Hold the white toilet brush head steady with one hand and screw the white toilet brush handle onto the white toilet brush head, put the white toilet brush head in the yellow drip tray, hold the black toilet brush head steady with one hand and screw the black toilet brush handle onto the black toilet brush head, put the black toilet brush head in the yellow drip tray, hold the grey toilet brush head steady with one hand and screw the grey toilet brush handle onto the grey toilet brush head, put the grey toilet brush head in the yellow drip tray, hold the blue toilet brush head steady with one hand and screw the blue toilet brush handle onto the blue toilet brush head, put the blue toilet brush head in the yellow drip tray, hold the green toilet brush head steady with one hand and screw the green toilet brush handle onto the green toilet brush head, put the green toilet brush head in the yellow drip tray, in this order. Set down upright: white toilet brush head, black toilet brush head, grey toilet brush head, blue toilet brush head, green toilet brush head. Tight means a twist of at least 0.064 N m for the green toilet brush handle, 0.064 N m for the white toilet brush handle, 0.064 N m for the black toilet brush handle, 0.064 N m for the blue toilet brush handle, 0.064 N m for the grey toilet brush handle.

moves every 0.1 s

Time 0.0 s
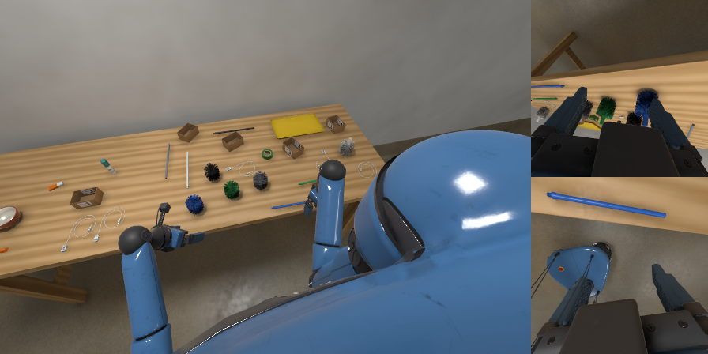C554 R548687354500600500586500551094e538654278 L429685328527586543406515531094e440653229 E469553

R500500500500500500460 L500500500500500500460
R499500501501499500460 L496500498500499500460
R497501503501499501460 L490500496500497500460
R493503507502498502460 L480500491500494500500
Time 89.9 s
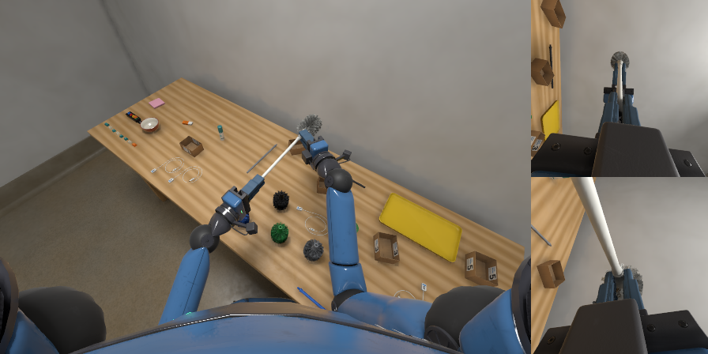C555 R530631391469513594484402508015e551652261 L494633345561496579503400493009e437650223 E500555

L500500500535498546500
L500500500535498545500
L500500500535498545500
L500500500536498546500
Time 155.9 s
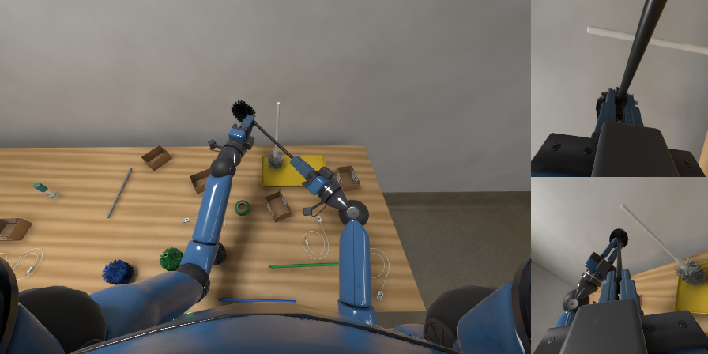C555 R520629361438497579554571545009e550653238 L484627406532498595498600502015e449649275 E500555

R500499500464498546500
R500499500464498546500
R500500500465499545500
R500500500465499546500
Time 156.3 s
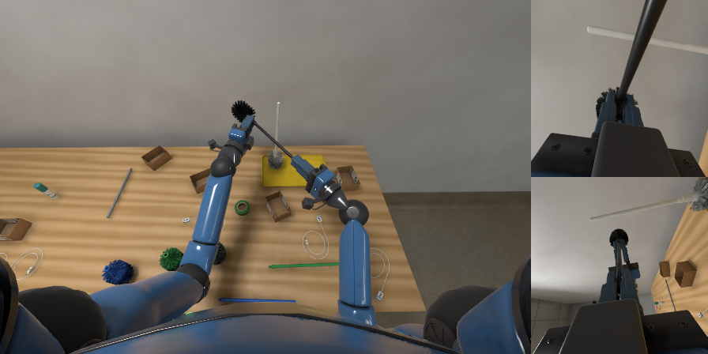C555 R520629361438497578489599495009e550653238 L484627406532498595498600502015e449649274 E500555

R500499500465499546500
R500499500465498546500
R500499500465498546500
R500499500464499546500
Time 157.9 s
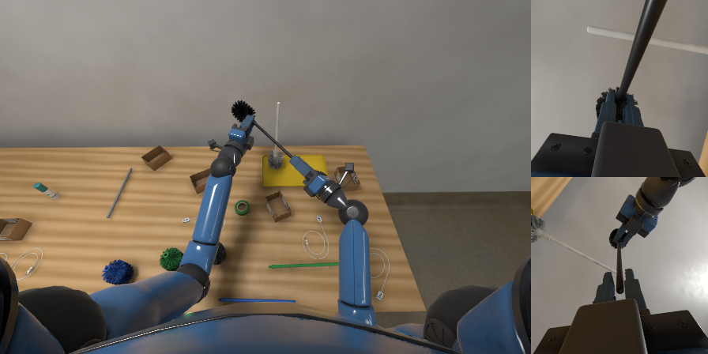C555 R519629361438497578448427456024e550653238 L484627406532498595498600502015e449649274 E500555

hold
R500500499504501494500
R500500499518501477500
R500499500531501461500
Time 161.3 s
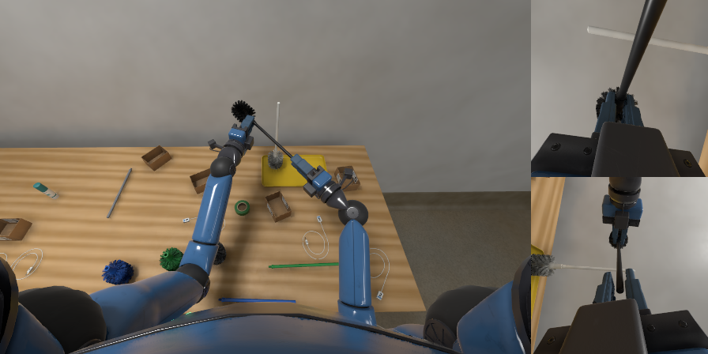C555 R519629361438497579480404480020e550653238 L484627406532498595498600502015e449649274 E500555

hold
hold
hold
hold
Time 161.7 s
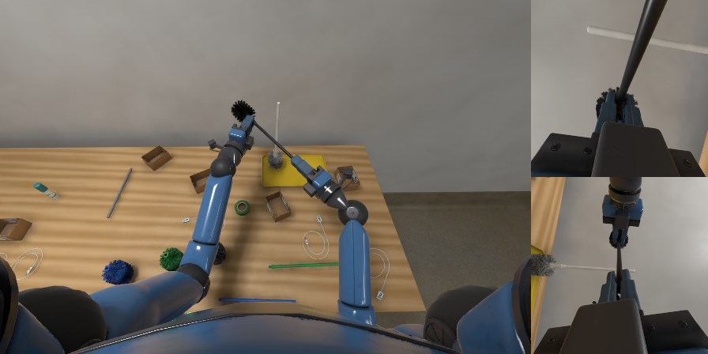C555 R519629361438497579480404480009e550653238 L484627406532498595498600503015e449649274 E500555

R500499500495500506500
R500499500482499523500
R500499500470499539500
R499499500465498545500
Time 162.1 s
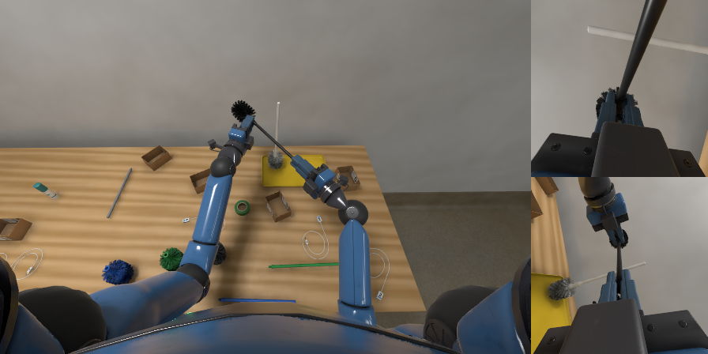C555 R519629361438497579522403513009e550653238 L484627406532498595498600502015e449649274 E500555

R500499500465498545500
R500500500465498545500
R500499500465498546500
R500499500464498546500
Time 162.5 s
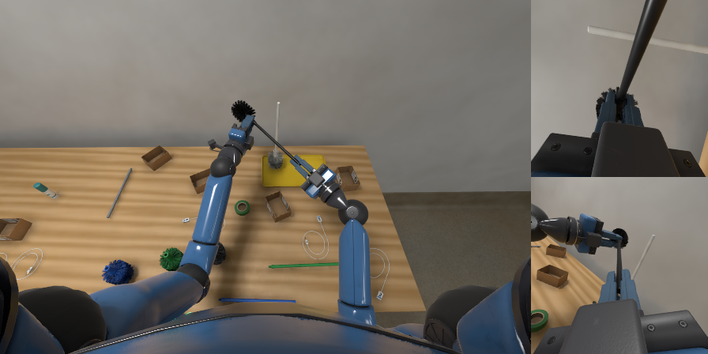C555 R519629361438497578568449552009e550653238 L484627406532498595498600503015e449649274 E500555

R500499500464498546500
R499499500465499546500
R499499500465499546500
R500499500465499546500
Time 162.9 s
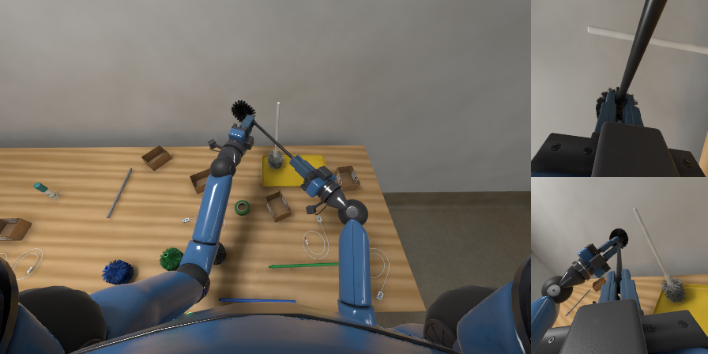C555 R519629361438497579569545556009e551653238 L484627406532498595498600502015e449649275 E500555

R500499500465499546500
R500499500465499546500
R500500500465498546500
R500500500465498546500
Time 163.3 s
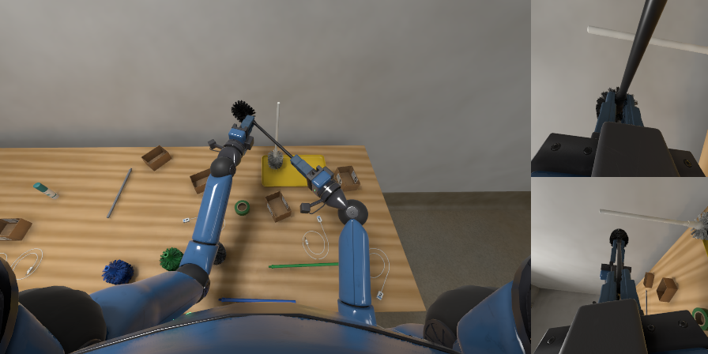C555 R519629361438497578514598515009e551653238 L484627406532498595498600502015e449649275 E500555

R500499500465499545500
R500499500465499545500
R500499500465498546500
R500499500464498546500
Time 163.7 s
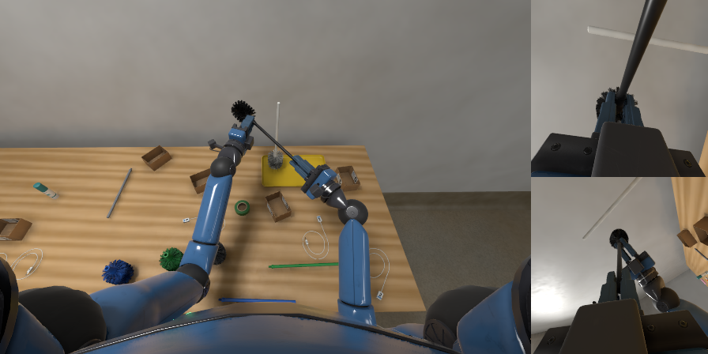C555 R519629361438497578456584468009e551653238 L484627406532498595498600503015e449649275 E500555

R500499500464498546500
R500500500465499546500
R500500500465499546500
R500499500465498546500
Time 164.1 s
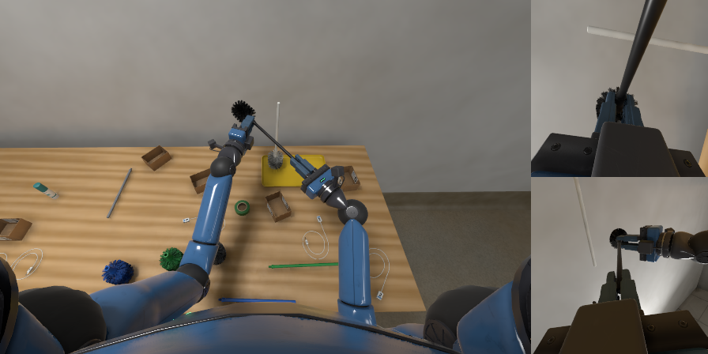C555 R519629361438497578422499438010e551653238 L484627406532499595498600502015e449649275 E500555

R500499500464498545500
R500500500464499545500
R500500499469499540500
R500500499482499523500
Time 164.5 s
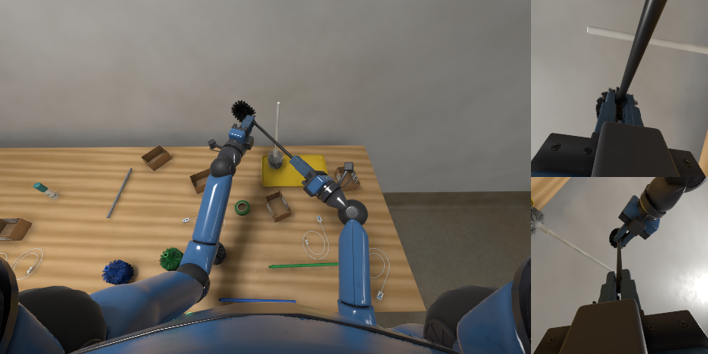C555 R519629361438497579446429455010e551653238 L484627406533499595498600502015e449649274 E500555

hold
hold
R500500500500500500523
hold
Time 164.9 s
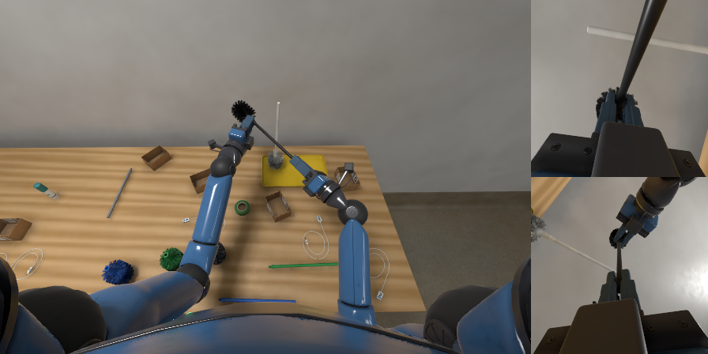C555 R519629361438497579448427456010e551653238 L484627406532499595498600502015e449649274 E500555

hold
hold
hold
hold
R502499497501500498514
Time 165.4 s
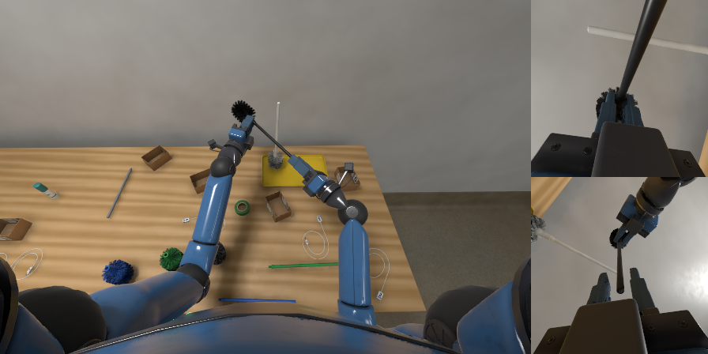C555 R519629361438497579448427456032e551653238 L484627406532498595498600502015e449649274 E500555

R506500492503500496500
R511501486506500493500
R514502481509500488500
R512504477512500483500
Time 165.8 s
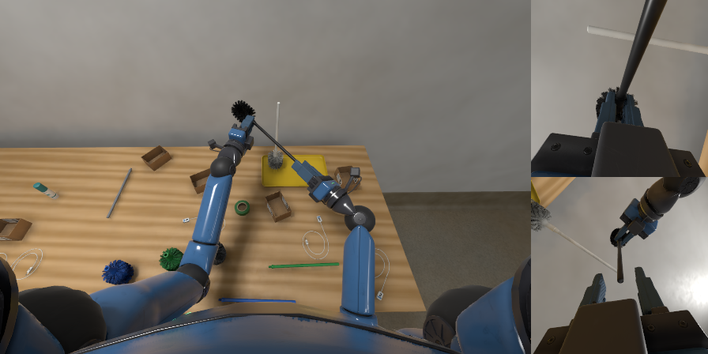C555 R524629355438497578440438450046e549652233 L484627406532498595498600502015e449649274 E500555

R507507476515499478500
R498511478518497473500
R490514481520495469500
R485516483521494467500 L501503497499500499500
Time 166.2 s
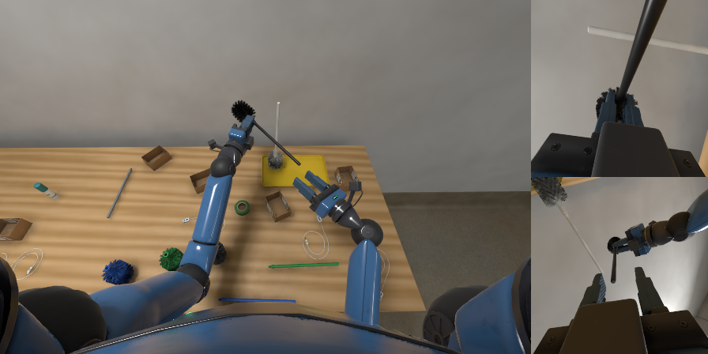C555 R524633347435501576426474438046e547650225 L484627406532498595498600502015e449649275 E500555

R483518484522493467500 L503507493497499498500
R483519483523492467500 L509514484493499496500
R484518482523491467500 L515520476489499493500
R485517481523490467500 L521523470485499488500
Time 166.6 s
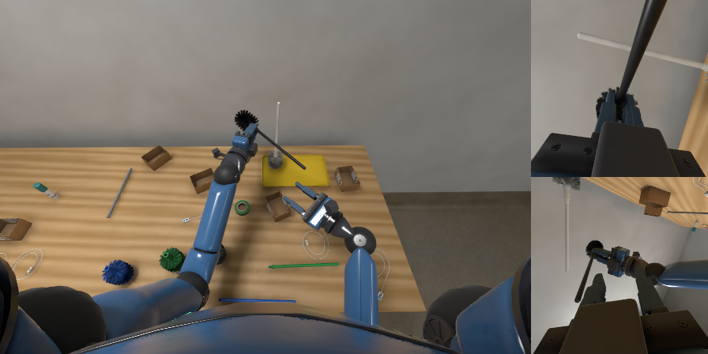C555 R516643338430512570439542432046e548649218 L488633399531506595505600492015e449650269 E500555

R486517481524488468500 L527525467481498483500
R486518480524487469500 L534523470478498479500
R487518480525486470500 L540521477476497475500
R488517480525485471500 L545520487476495472500
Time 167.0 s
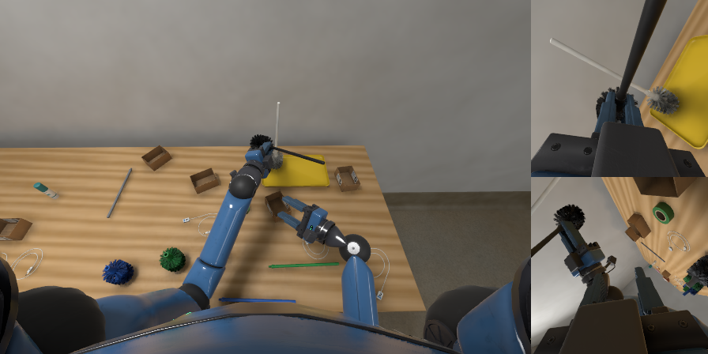C555 R510649330426521564476581446046e549647213 L500642387533524591531589466015e451651264 E500555

R489517479525485471500 L549519497477493471500
R490516479526484472500 L548518508477491471500
R490516479526483473500 L543519516477488471500
R491516478526481474500 L532520526478484472500
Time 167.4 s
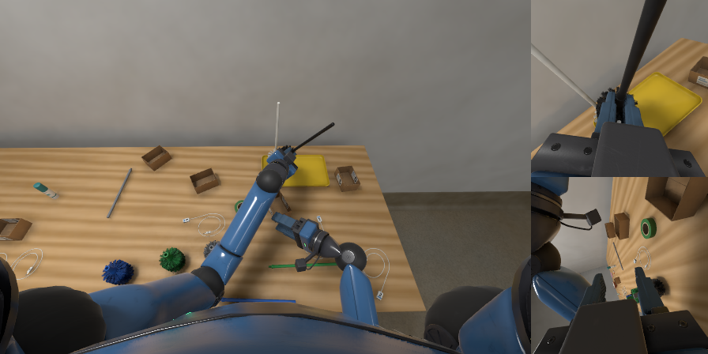C555 R505658320423532555531594488046e552644208 L523652389536542583573544447015e461647274 E500555

R492515477526480475500 L520521532480481475500
R492515477527480476500 L509522533483483480500
R493515476527479477500 L502524531488486485500
R495514476527478477500 L500525524493490491500
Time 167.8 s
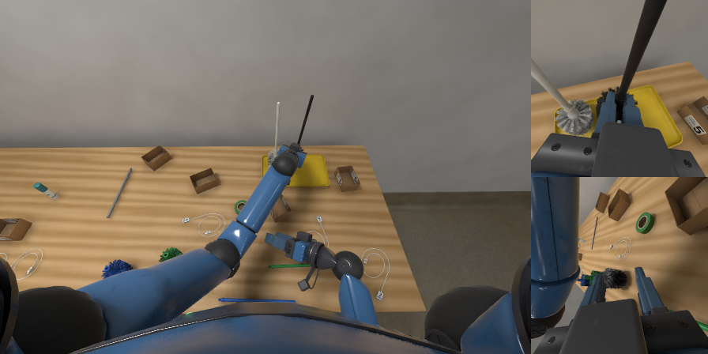C555 R501665309421541545559571539046e555642203 L529663403530553580592505462015e469639288 E500555

R496513476527478478500 L501525517496495496500
R496514476526477479500 L503522511498498498500
R497513476526476481500 L503519507
R498511479523478484500 L502514504
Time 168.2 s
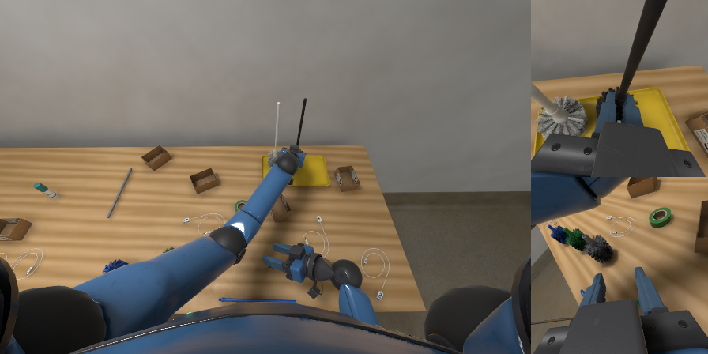C555 R500671299421550536553527580046e559639199 L531673409528555579594500467015e472634294 E500555

R499509483519482487500 L500509502
R500506488513487491500 L499505500
R500503492507492495500 L499503500
R500501497503497498500 L500501500
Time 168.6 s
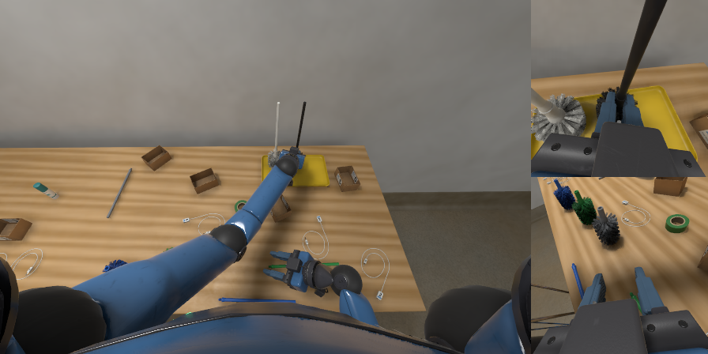C555 R500674293422554530537501593046e561637197 L531676409528555579594500467015e473634295 E500555

R500500499501499499500
hold
hold
L500500500500500500525
hold
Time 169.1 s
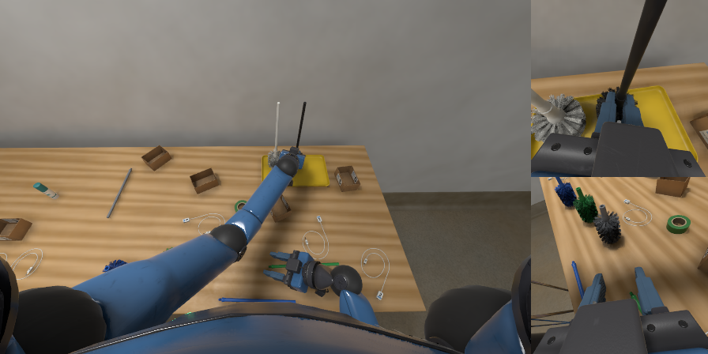C555 R500674293422555530536500593046e561637197 L531676409528554579594500467015e473634295 E500555

hold
hold
hold
hold
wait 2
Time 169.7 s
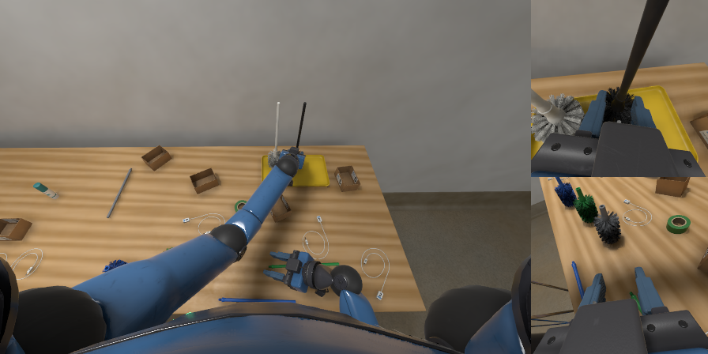C555 R500674293422555530536500593046e561637197 L531676409528555579594500467040e473633295 E500555

R497501501 L498498496500500500496
R495502503500498500500 L497495491
R491502506500496500500 L494493485
R487503508500495500500 L490490480
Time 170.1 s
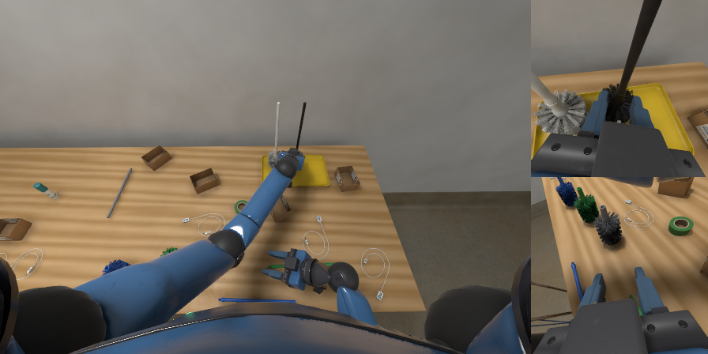C555 R497675294421554528533500594046e562639200 L529674405528555579594500467036e471637291 E500555

R482504509500493500500 L482491480500499501500
R477503511500492500500 L473493483499498501500
R472502512500491500500 L461498491497497501500
R469501512500490500500 L452503499497496502500
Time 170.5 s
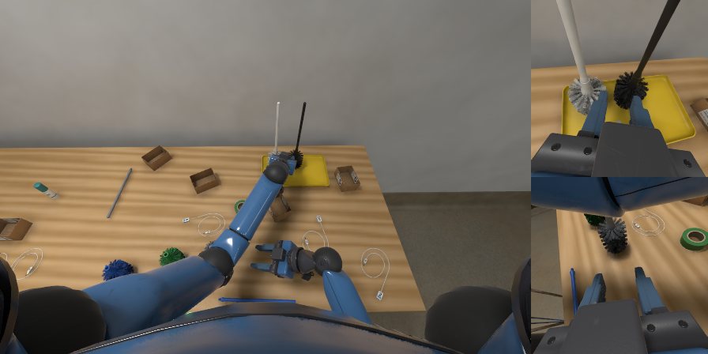C555 R489676299418554520523500597046e564646214 L520671398526556579595501468036e463644283 E500555

R467500511500490500500 L446506502496495503500
R467498509500490500500 L443507501496494503500
R470496506500491500500 L443506499496495502500
R473496504500493500500 L443506496495495502500
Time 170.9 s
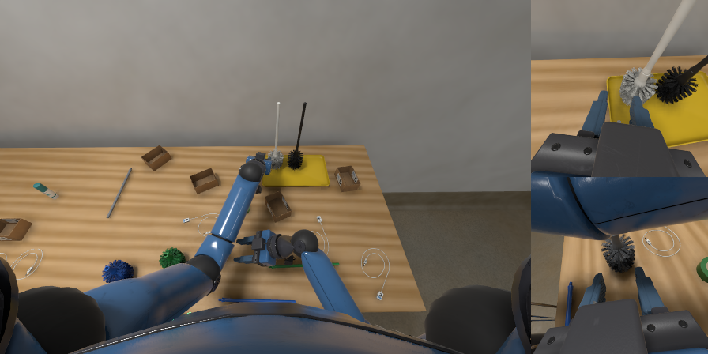C555 R473676303416554506507500600046e561651230 L493674398517562576597503476036e455647278 E500555

R478496502500495500500 L444506493495495502500
R483496501500496500500 L445505490496496502500
R489497501500497500500 L445505487496496501500
R493498500500498500500 L446504484496496501500
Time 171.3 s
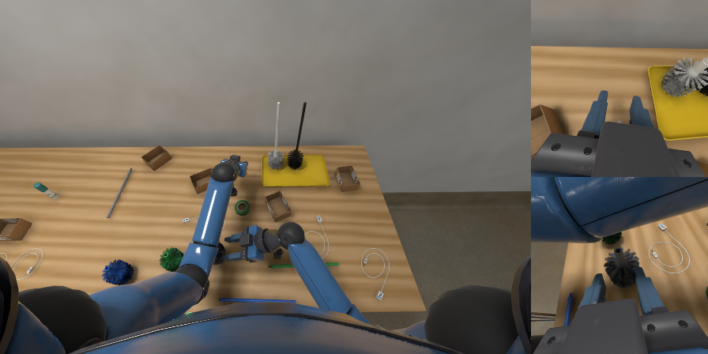C555 R465674304416555500500500600046e558653237 L468677394511568573598503482036e448649273 E500555

L447503481496497501500
L449502478495497501500
L450501474496497500500
L452500471496498500500
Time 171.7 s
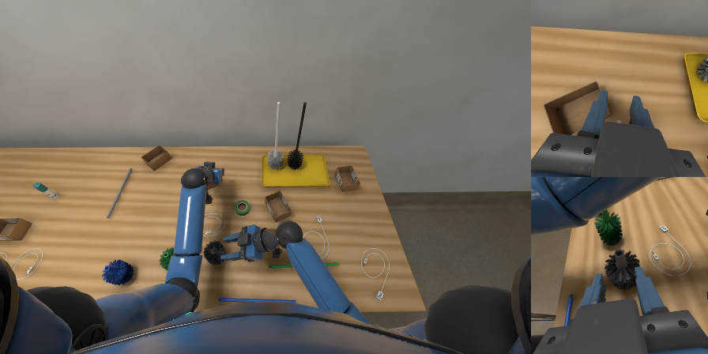C555 R464674304416554499499500600046e557653238 L444678384508572569599503486036e443651265 E500555

L454499470496499500500
L456499471497499500500
L456503476498499500500
L454506483498499499500
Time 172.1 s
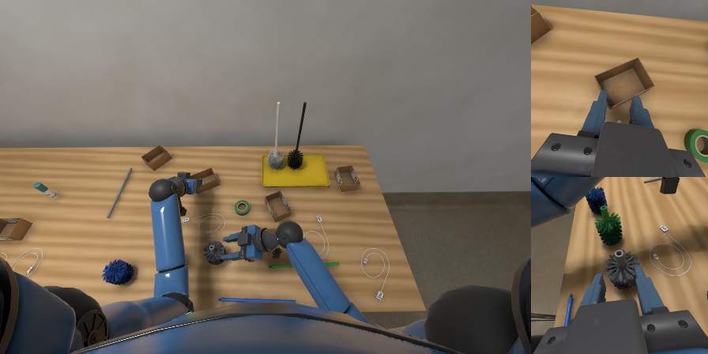C555 R464674304416554499499500600046e557653238 L427678372507575566599502487036e440653258 E500555

L451509491
L449512497500500499500
L447513498500500499500
L446511497501499499500
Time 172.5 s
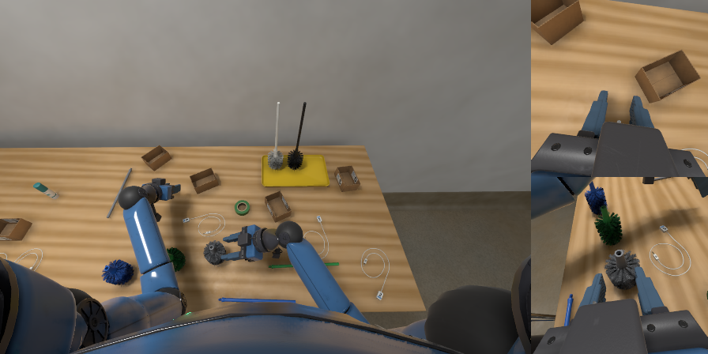C555 R464674304416554499499500600046e557653238 L404682369509576565599500487036e435652262 E500555

L446509493502498499500
L446507489503498499500
L447506487504498499500
L447505485504498499500
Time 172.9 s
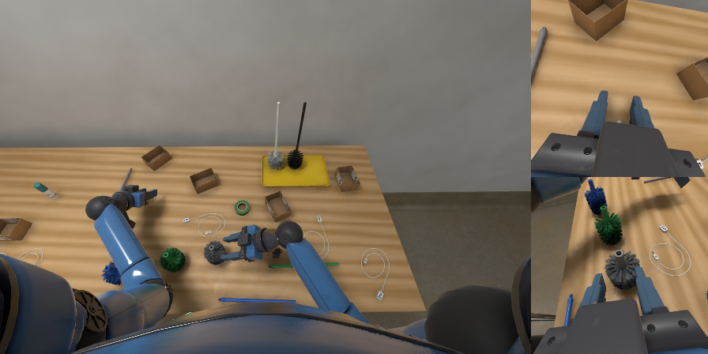C555 R464674304416554499499500600046e557653238 L377687364509572569599498489036e426650265 E500555

L448504481504497500500
L449502479505497500500
L450501476505496501500
L452500474505496501500
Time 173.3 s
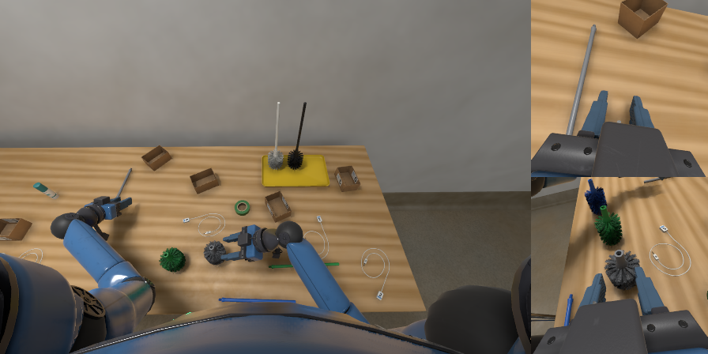C555 R464674304416554499499500600046e557653238 L354688355506567574600498494036e416647266 E500555

L459500475505496501500
L465499478504497502500
L476499484503498501500
L487499490501498501500
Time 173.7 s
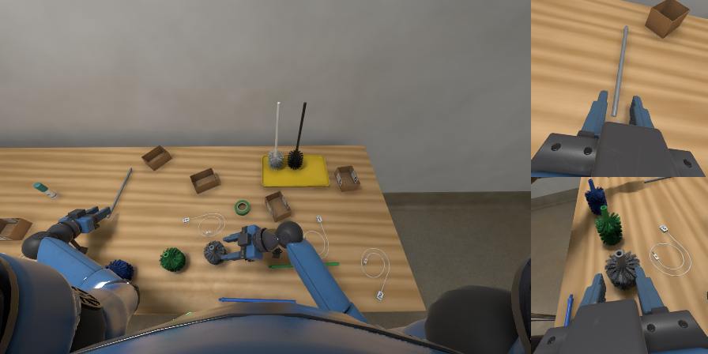C555 R464674304416554499499500600046e557653238 L338688345502562579600500498036e409645264 E500555

L495499496
hold
hold
hold
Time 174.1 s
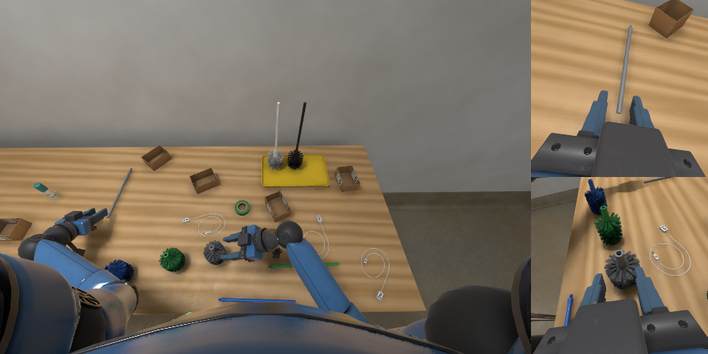C555 R464674304416554499499500600046e557653238 L337688344501562579600501499036e409645264 E500555

R496501501 L501503502
R491503502 L502507505501500499500
R486505502 L503511508
R483505502 L504514509
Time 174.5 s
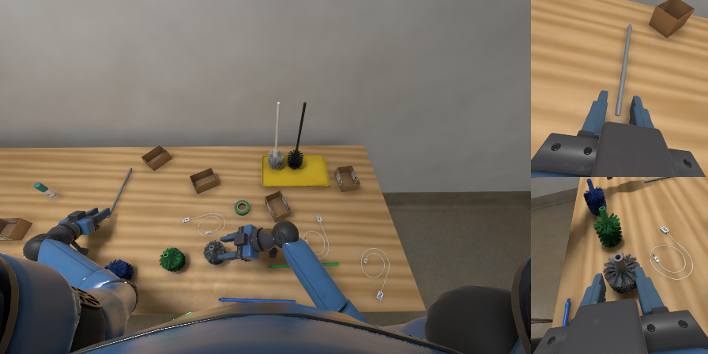C555 R460676305416554499499500600046e556653241 L338691346501561579600500499036e408644265 E500555

R484504501 L503514508
R487503500 L502513506
R491502500 L501509503
R495501500 L500504501
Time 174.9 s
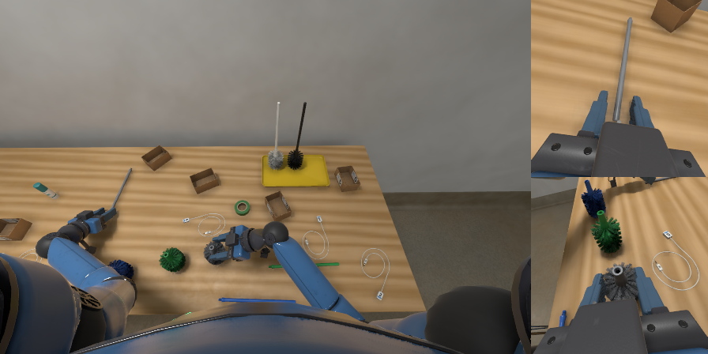C555 R455677305416555499499500600046e554653244 L339696349501561579600500499036e407644266 E500555

L500501501
hold
R500500500 L500500500
hold
R500500499500500500460 L500500500500500500464
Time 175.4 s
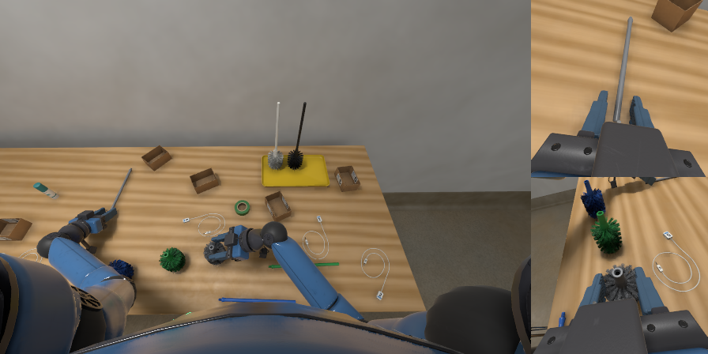C555 R454677305416554499499500600046e554653244 L339697349501561579600500499036e407643266 E500555

R500500499500500500460
R500500500500500500460
hold
R500499500500500500468
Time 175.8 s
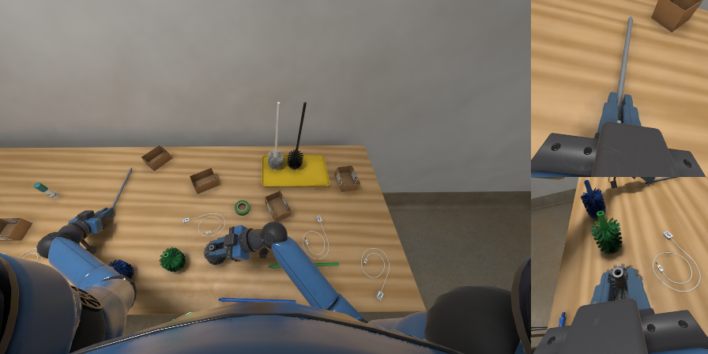C555 R454678305416554499499500600025e554653244 L339697349501561579600500499010e407643266 E500555

hold
hold
R500500500
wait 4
R500495500 L500495500
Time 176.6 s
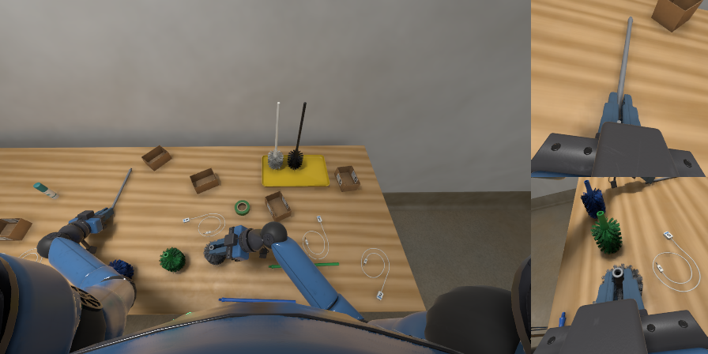C555 R454677305416554499499500600015e554653244 L339697349501561579600500499009e407644266 E500555

R500488500 L501488500
R502481503501501499500 L503480502500501499500
R505476508502502498500 L508475504501501496500
R513476517505506496500 L519474508502500491500
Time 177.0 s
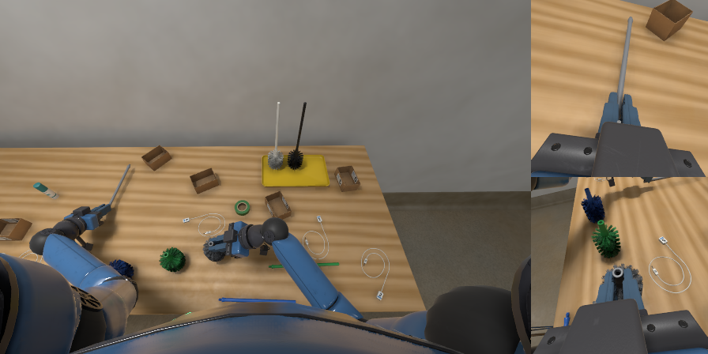C555 R455671306417555501501499600015e553653245 L340690350503561579600498498009e408644266 E500555

R521479526508511494500 L531477513503500487500
R530484535510515492500 L543481516504501482500
R537486541512518490500 L552484518504502477500
R542486542513519489500 L555486517503503475500
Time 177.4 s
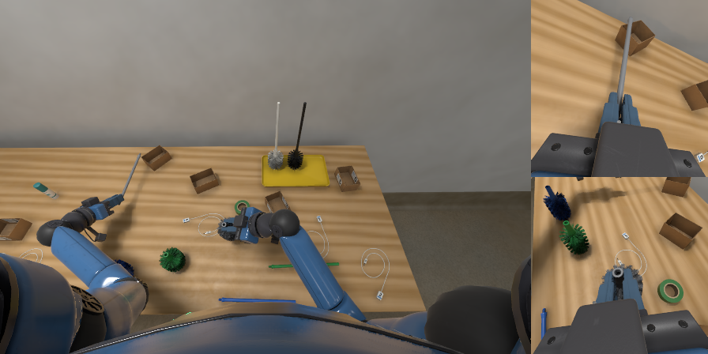C555 R467662321427563527521483596015e553653244 L358680357519554582596471497009e414647266 E500555

R545484540513520490500 L557486514502504475500
R547481536512520491500 L558485510500504475500
R548479532511520491500 L558483507499505474500
R550477528511521492500 L557482504498507474500
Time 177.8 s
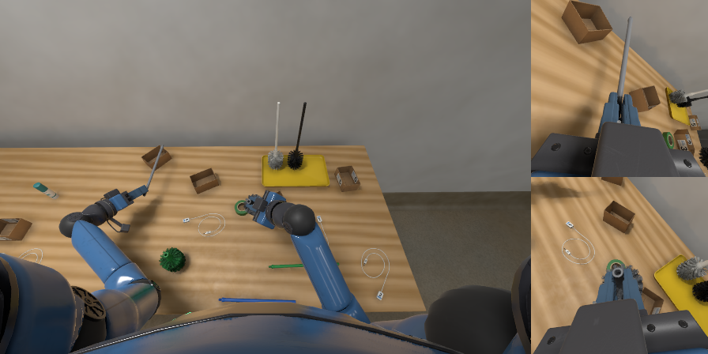C555 R488654337449564557544462581015e554653243 L384673362543542580577437492009e421649265 E500555

R551475525511521493500 L557482500496508475500
R552473521511520493500 L557480496494508476500
R553473517511520493500 L557480493493509475500
R553476517511521494500 L557480492492511475500
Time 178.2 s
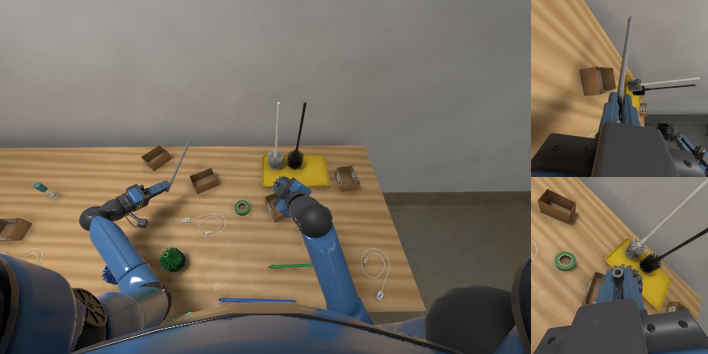C555 R511642347477557579560445557015e554653241 L410665361565528570547412492009e428651263 E500555

R553481519511522494500 L557481492491512476500
R553489522512523493500 L556482493489514476500
R552496526514522492500 L556484495487515475500
R551500528516521489500 L556485497484517475500
